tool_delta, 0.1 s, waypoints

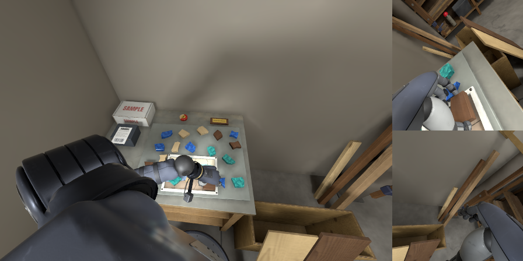R 559 298 24, 0 100 0, 64 0 77, 96, tips 15 -12 123, 21 106 124, 4 106 125, -13 107 122, -28 104 102. L 61 683 251, 0 100 9, -100 0 1, 34, tips 15 -13 124, 15 -78 125, 6 -45 63, -10 -43 55, -22 -42 51. Head 40 50. Camera 736, 0 77 64, 100 0 0

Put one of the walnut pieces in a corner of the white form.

R500501500 L501500512500500500485t501478497i502521496m500500500r500500500l501501501 E498500
